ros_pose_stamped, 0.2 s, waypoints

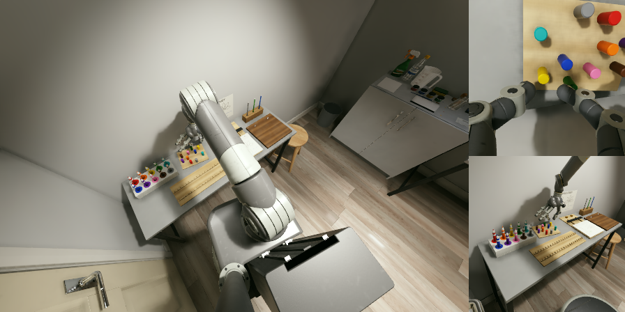R 705 106 837, -1 10 -99, -8 99 10, 25, tips 0 -26 176, 30 123 159, 0 23 178, -30 125 157. Base. Camera 3 129 1704, 48 -21 -85, -40 -92 0
pose: {position: {x: 0.7054, y: 0.1065, z: 0.8371}, orientation: {x: 0.042, y: -0.998, z: -0.052, w: 0.002}}
gripper: {position: 0.0254}
thumb: {thumb_x: 0.0000, thumb_y: -0.0260, thumb_z: 0.1760}
index: {index_x: 0.0303, index_y: 0.1229, index_z: 0.1587}
middle: {middle_x: 0.0000, middle_y: 0.0227, middle_z: 0.1777}
ring: {ring_x: -0.0303, ring_y: 0.1246, ring_z: 0.1570}
base: {forward: 0.0000, left: 0.0000, turn_left: 0.000}

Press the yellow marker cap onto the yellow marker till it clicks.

pose: {position: {x: 0.7051, y: 0.1063, z: 0.8375}, orientation: {x: 0.042, y: -0.998, z: -0.052, w: 0.002}}
gripper: {position: 0.0261}
thumb: {thumb_x: 0.0000, thumb_y: -0.0258, thumb_z: 0.1754}
index: {index_x: 0.0303, index_y: 0.1254, index_z: 0.1562}
middle: {middle_x: 0.0000, middle_y: 0.0229, middle_z: 0.1778}
ring: {ring_x: -0.0303, ring_y: 0.1246, ring_z: 0.1569}
base: {forward: -0.0001, left: 0.0000, turn_left: 0.000}
